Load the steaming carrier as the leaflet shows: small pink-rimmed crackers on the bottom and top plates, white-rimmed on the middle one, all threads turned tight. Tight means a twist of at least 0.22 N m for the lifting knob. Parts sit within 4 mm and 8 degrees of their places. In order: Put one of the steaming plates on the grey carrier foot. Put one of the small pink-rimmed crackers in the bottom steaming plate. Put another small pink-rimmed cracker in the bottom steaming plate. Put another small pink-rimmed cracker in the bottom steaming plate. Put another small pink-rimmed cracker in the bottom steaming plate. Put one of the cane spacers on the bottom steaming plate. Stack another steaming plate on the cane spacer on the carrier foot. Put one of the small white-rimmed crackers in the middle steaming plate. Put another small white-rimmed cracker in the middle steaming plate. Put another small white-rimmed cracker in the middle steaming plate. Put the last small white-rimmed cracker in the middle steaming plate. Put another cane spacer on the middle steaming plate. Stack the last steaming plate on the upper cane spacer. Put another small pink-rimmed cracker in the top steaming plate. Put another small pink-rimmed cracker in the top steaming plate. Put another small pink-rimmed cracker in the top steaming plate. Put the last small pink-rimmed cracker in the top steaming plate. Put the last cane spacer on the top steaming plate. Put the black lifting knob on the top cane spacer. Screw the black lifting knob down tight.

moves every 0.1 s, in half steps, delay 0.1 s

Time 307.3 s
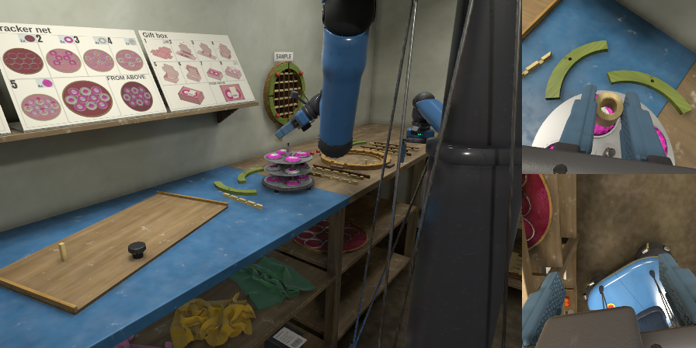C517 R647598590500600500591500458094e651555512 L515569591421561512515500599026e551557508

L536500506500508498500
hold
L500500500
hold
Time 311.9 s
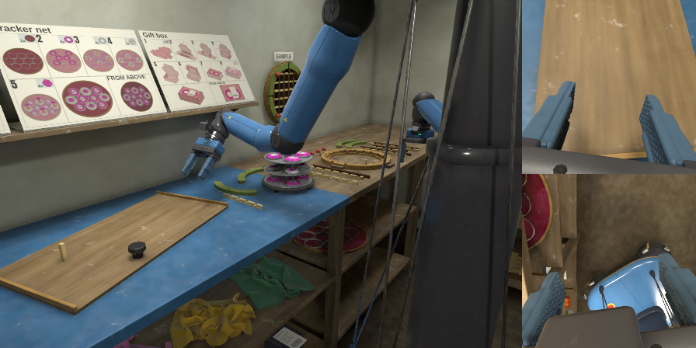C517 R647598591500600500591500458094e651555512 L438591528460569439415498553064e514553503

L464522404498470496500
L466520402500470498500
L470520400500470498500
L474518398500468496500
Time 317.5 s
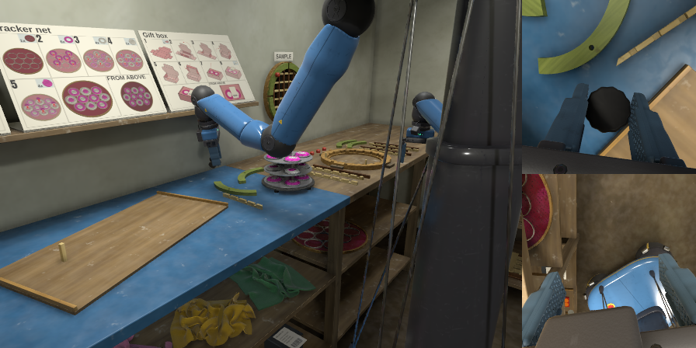C517 R647598591500600500591500458094e651555512 L462583563513596526510525404040e511554499

L576462569515472479500
L580462565513472477500
L582464561512472475500
L587468556510474475500
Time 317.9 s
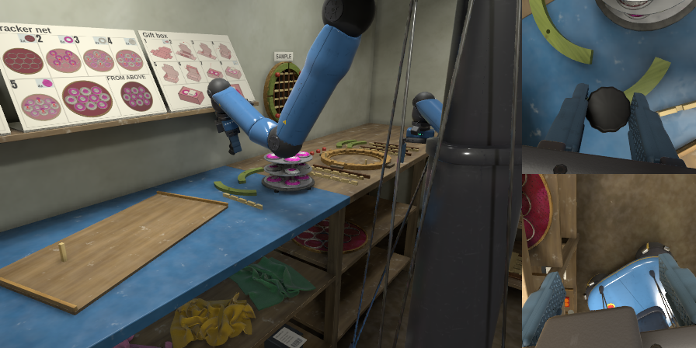C517 R647598591500600500591500458094e651555512 L479575578521590539535531412040e517555501

L589472548508476472500
L592476542506476470500
L592480536502478470500
L592484530498480468500
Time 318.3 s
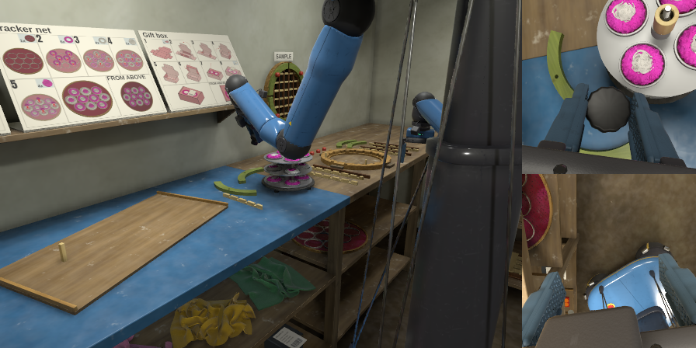C517 R647598591500600500591500458094e651555512 L496569588529583547555526420040e521556502

L591490522496480468500
L587496518494482470500
L575500511494486476500
L558502506493488482500
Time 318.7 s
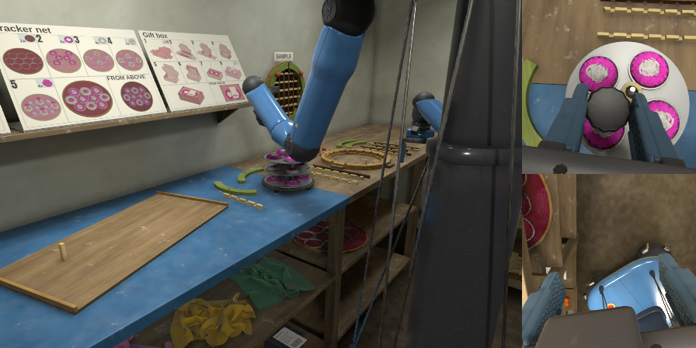C517 R647598591500600500591500458094e651555512 L519567593542576550571507430040e529559501

L530502502497494488500
L508500499
L498500498500500500500
hold
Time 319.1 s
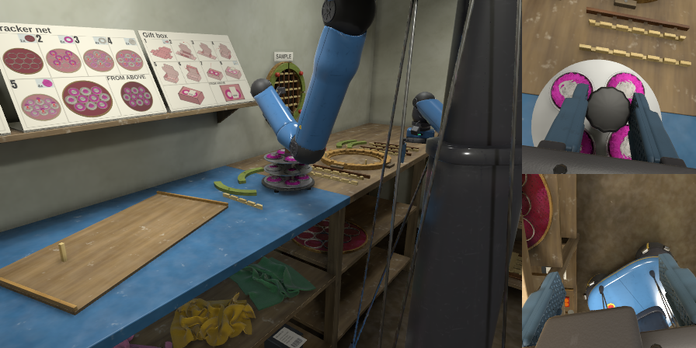C517 R647598591500600500591500458094e651555512 L524568594545574550574500433040e530559500

hold
hold
R500496500 L500500500
R500488500e500488502 Le502492496
R500478500e500478502 L500500500e504482492
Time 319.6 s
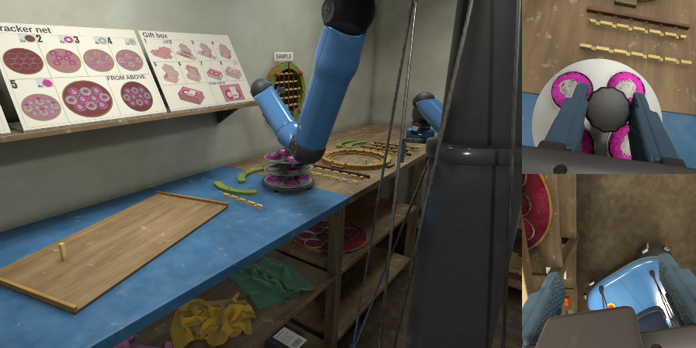C517 R647597591500600500591500458094e651554512 L524568594545574550574500433040e530558500

R500472498e500470500 Le505476488
R500468498e500466500 Le507472488
R500464500e500464502 Le507470488
R500462500e500462502 Le507468488
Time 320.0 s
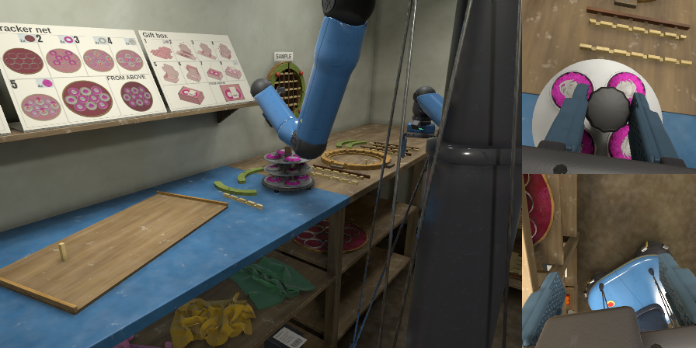C517 R647590590500600500591500458094e651547512 L524568594545574550574500433040e531552498

R500462498e500462500 Le507466488
R500464498e500462500 Le505468490
R500468500e500468502 Le504472492
R500474500e500472502 L500498498e504476492
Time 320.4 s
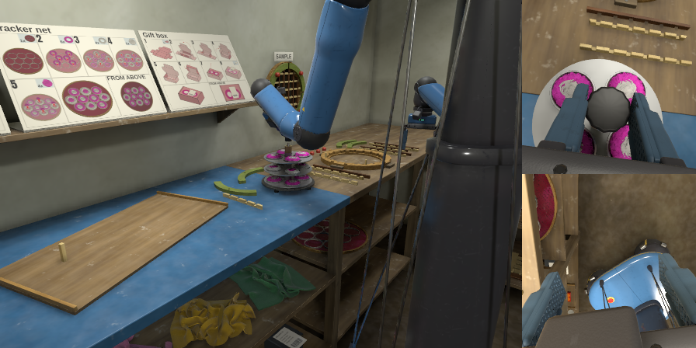C517 R647582590500600500591500458094e651539512 L524568594545574550574500433040e532545495

R500480500e500480502 Le502482496
R500488500e500488502
hold
hold
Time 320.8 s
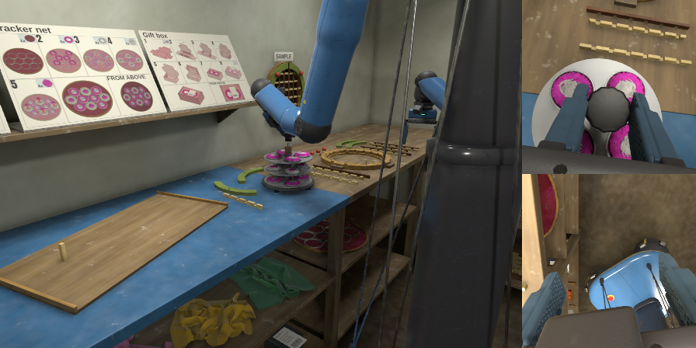C517 R647579591500600500591500458094e651536512 L524568594545574550574500433040e533543495

hold
hold
L500504500
L500510500
L500510500
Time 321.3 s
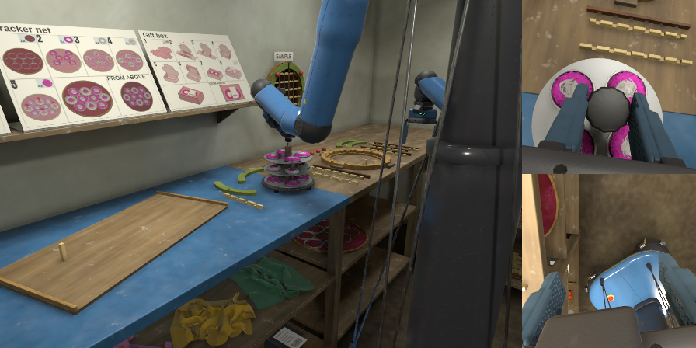C517 R647579591500600501591500458094e651536512 L524569594545574550574500433040e533543495

L500508500
L500508500
L500508500
hold
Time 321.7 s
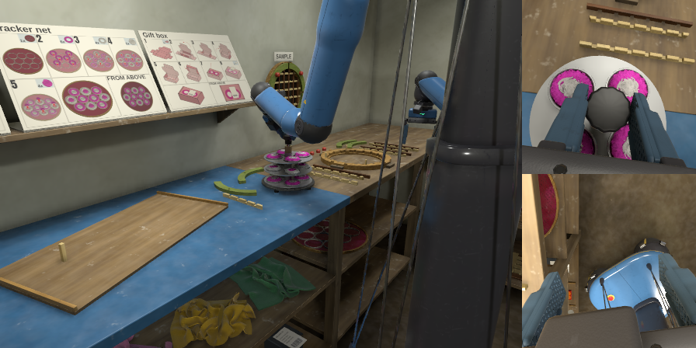C517 R647579591500600501591500458094e651536512 L524571594545574550574500433041e533543494

L500502498
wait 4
L502500500
hold
hold
L502500500500500500516
hold
hold
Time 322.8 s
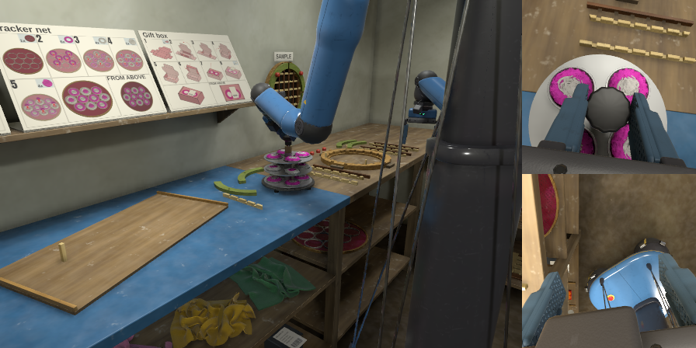C517 R647579591500600501591500458094e651536512 L524571594545574550574500433040e533543494

hold
hold
hold
L498500498496498504500
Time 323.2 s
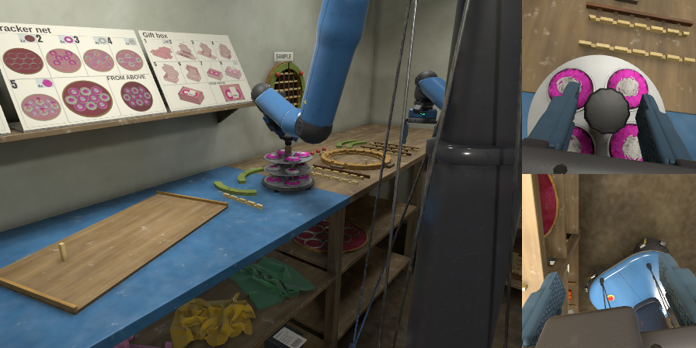C517 R647579591500600500591500458094e651536512 L525572594545574550574500433056e533543494

L498502498487498511500
L500502500481500519500
L500504500475502522500
L500506498473500522500
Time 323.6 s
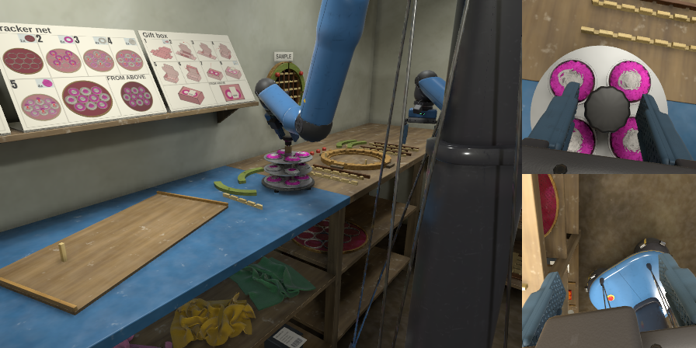C517 R647579590500600501591500458094e651536512 L524572593536583542575500433056e533542497

L498504498472500524500
L498504498472500524500
L496502498472500524500
L496502496472500524500
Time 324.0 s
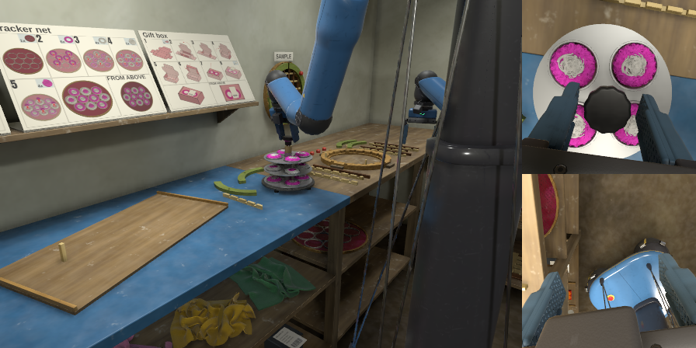C517 R647579591500600501591500458094e651536512 L524574593520595523575500433056e534539505

L498502496474500524500
L498502496477500521500
L498500498481500517500
L498500498487500511500
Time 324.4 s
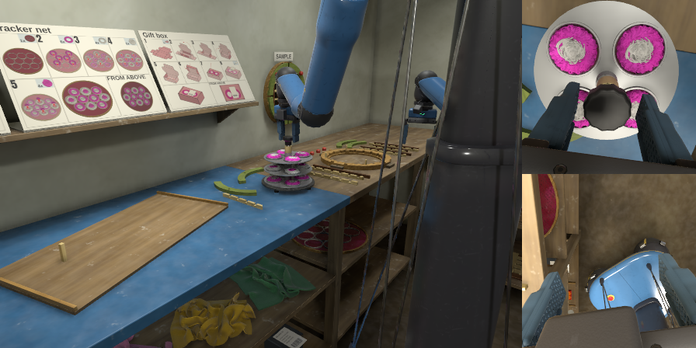C517 R647579591500600500591500458094e651536512 L523574592502600503575500433056e537534514

L500500498494500506500
hold
hold
hold
L498500500500500500496
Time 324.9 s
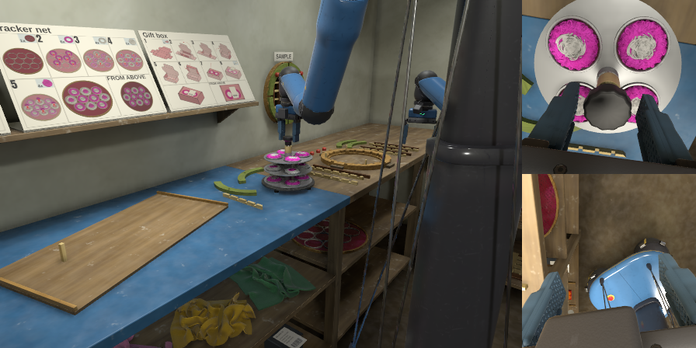C517 R647579591500600501591500458094e651536512 L523574592500600500575500433056e537534516

L498500498500500500480
hold
hold
L500500500
hold
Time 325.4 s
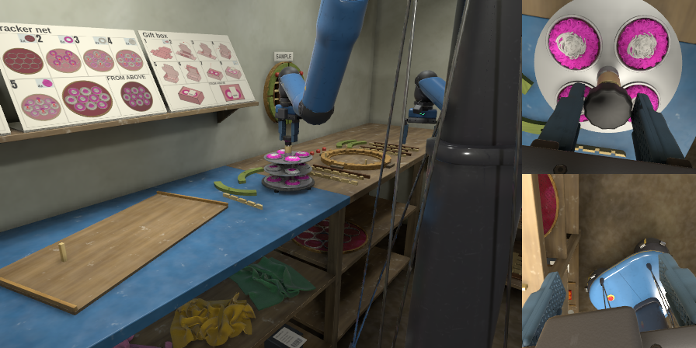C517 R647579591500600500591500458094e651536512 L523574592500600500575500433042e537534515

hold
L500500500500506500500
L500500500500544498500
L500500500500584498500
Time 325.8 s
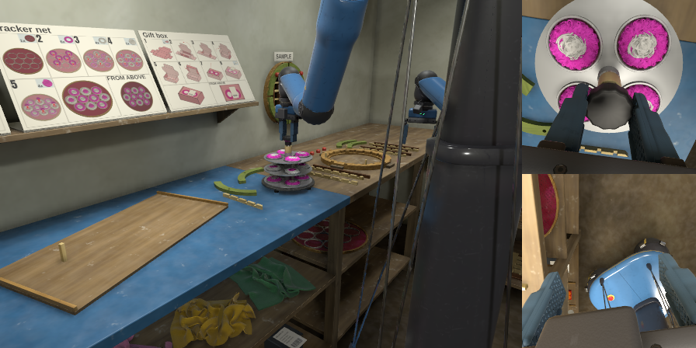C517 R647579591500600501591500458094e651536512 L523574592500600500565500424041e537534516

L500500500500600500500
L500500500500602500500
L502500498500604500500
L502500498500604500500
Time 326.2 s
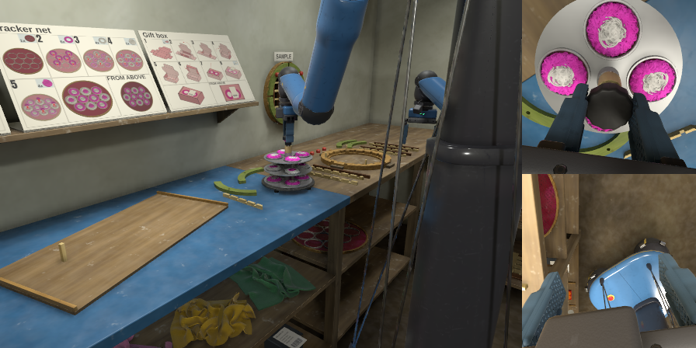C517 R647579591500600500591500458094e651536512 L523574592500600500493500400041e537534515

L502500498498604500500
L500500498498604500500
L500500498500604500500
L500500498500604500500
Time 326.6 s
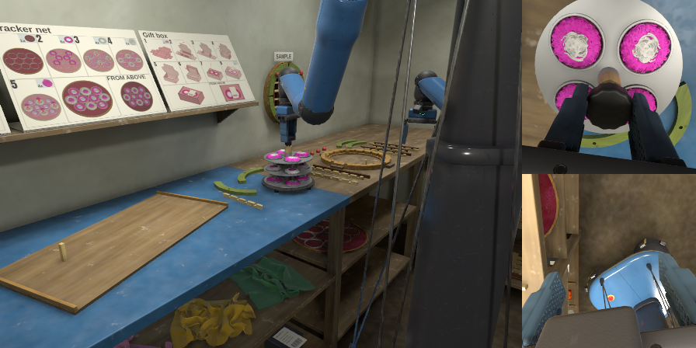C517 R647579591500600500591500458094e651536512 L523574592500600500424500435041e537534515

L500500498498604500500
L500500498498604500500
L500500498500604500500
L500500498500604500500
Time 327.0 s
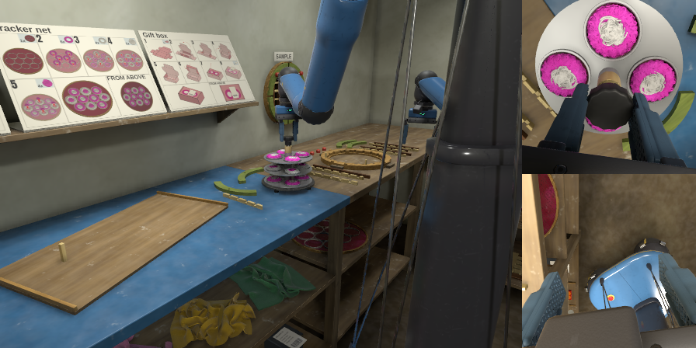C517 R647579591500600500591500458094e651536512 L523574592500600500400500508041e537534516

L500500498500604500500
L500500498500604500500
L500500498500604500500
L500500498500604502500
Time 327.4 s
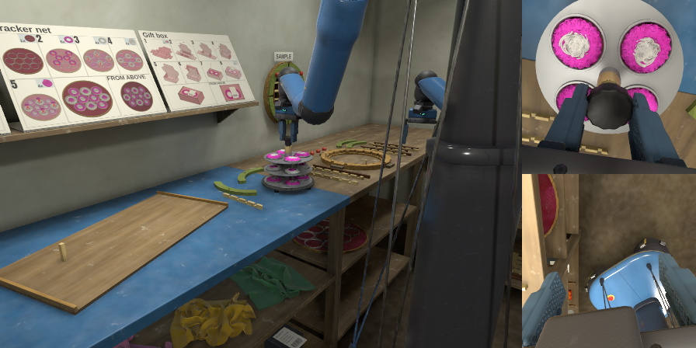C517 R647579591500600500591500458094e651536512 L523574592500600500435500576041e537534516

L500500498500604502500
L500500498500604500500
L500500498500604500500
L500500498500604500500
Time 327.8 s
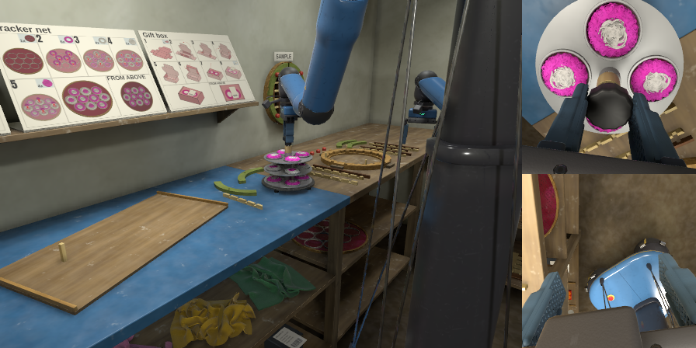C517 R647579591500600500591500458094e651536512 L523574592500600500499500600041e537534515

L500500500500604500500
L500500500500604500500
L500500500500604500500
L500500500500596500500
